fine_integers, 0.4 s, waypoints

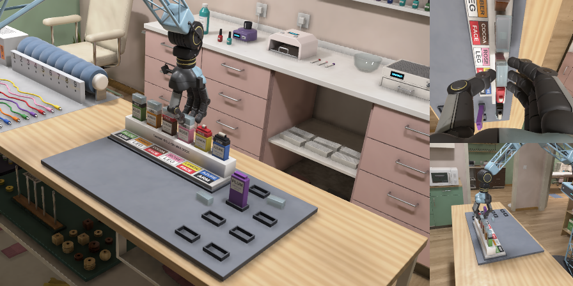R 819 271 1016, 9 4 -100, 93 36 9, 21, tips 0 -22 175, 30 21 178, 0 22 178, -30 21 178. Camera 172 -1129 1692, 43 79 -44, 89 -44 8
81858,27140,101624,17399,25543,1255,2121,0,-2230,17483,3034,2073,17808,0,2220,17820,-3034,2147,17780

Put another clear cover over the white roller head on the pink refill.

81865,27117,101647,17390,25547,1260,3419,0,-3033,17573,3034,2824,17802,0,2787,17815,-3034,2803,17779
